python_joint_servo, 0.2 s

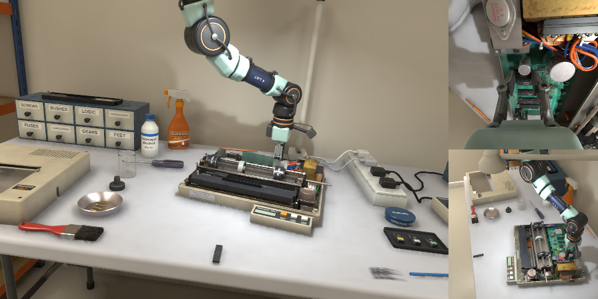R joints -30 13 55 3 -66 41, 334 210 42, 2 7 -100, -20 -98 -7, 31. Torso joints 456. Base. Camera 250 -850 423, -9 94 -32, 99 11 8
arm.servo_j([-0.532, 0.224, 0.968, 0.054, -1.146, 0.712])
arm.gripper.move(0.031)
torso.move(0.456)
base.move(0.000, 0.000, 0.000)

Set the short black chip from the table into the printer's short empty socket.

arm.servo_j([-0.532, 0.228, 0.951, 0.055, -1.131, 0.712])
arm.gripper.move(0.025)
